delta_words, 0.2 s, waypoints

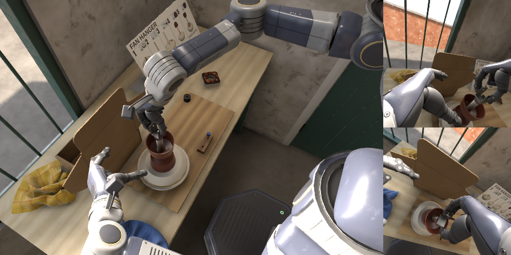R -80 607 381, 26 94 -22, -73 34 59, 29, tips 15 24 124, 24 68 125, 6 69 125, -10 42 56, -22 41 51. L -157 607 274, 39 57 72, 88 0 -48, 96, tips 15 12 123, 24 -105 124, 6 -106 126, -10 -40 66, -22 -39 60. Base. Camera 910, 3 84 54, 100 -3 0

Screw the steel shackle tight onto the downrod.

R down 1 tipaway 0 close 14t500505499i500497499m500497500r500500500l501500500 L right 0t500499500i500500500m500500500r500500499l500500499 B500500500
